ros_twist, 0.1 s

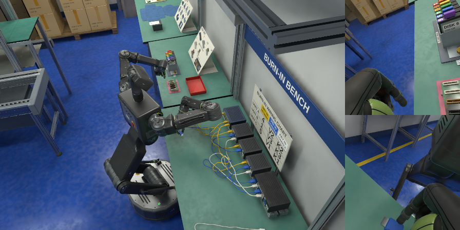R 208 -151 117, -3 -25 -97, -100 9 0, 7, tips 18 29 125, 16 58 125, 7 45 63, -10 43 56, -22 42 51. L 427 405 171, 17 0 -99, 1 -100 0, 9, tips 15 -30 124, 15 -64 125, 6 -43 74, -10 -41 66, -21 -39 60. Base. Camera -420 -1200 1498, 35 62 -70, 83 -55 -8

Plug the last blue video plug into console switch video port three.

right_twist: {linear: {x: -0.018, y: -0.069, z: -0.014}, angular: {x: 0.03, y: 0.02, z: 0.03}}
right_gripper: {position: 0.000}
right_thumb: {thumb_x: -0.014, thumb_y: 0.002, thumb_z: -0.005}
right_index: {index_x: 0.000, index_y: 0.000, index_z: 0.000}
right_middle: {middle_x: 0.000, middle_y: 0.000, middle_z: 0.000}
right_ring: {ring_x: 0.000, ring_y: 0.000, ring_z: 0.000}
right_little: {little_x: 0.000, little_y: 0.000, little_z: 0.000}
left_twist: {linear: {x: -0.001, y: -0.004, z: 0.002}, angular: {x: 0.00, y: 0.00, z: 0.00}}
left_gripper: {position: 0.008}
left_thumb: {thumb_x: 0.000, thumb_y: 0.000, thumb_z: 0.000}
left_index: {index_x: 0.000, index_y: 0.000, index_z: 0.000}
left_middle: {middle_x: 0.000, middle_y: 0.000, middle_z: 0.000}
left_ring: {ring_x: 0.000, ring_y: 0.000, ring_z: 0.000}
left_little: {little_x: 0.000, little_y: 0.000, little_z: 0.000}
cmd_vel: {linear: {x: 0.000, y: 0.000}, angular: {z: 0.00}}
